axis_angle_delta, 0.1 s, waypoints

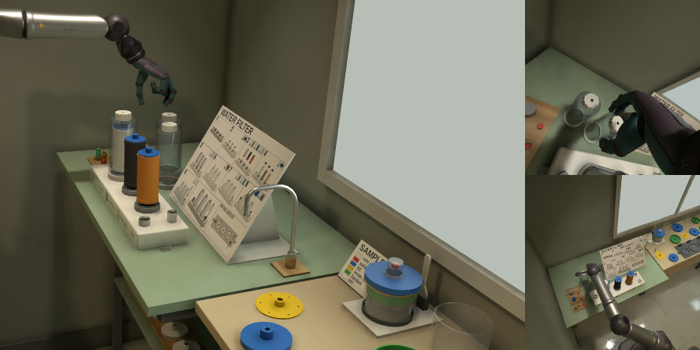R 704 189 245, -1 0 -100, 98 -20 -1, 54, tips 15 13 124, 24 81 125, 6 82 125, -10 40 66, -21 39 59. Base. Camera 90 -1597 744, 46 82 -35, 89 -46 8

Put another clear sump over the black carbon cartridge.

position: 6.2 3.8 -3.0; rotation: 0.04 -0.02 1.00 20.2; gripper: 5.6; thumb: 0.0 -0.2 0.0; index: 0.0 0.0 0.0; middle: 0.0 0.0 0.0; ring: 0.0 0.0 0.0; little: 0.0 0.0 0.0
base: 0.0 0.0 0.0
